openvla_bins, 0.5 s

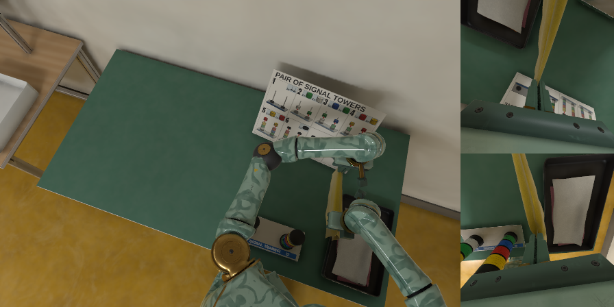R 348 239 978, 2 36 93, 98 17 -8, 2. L 390 54 1052, 0 36 93, -98 -18 7, 2. Base. Camera 2005, 0 -35 -94

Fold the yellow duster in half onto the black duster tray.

128 128 128 128 128 128 10 128 128 128 128 128 128 7 150 87 103
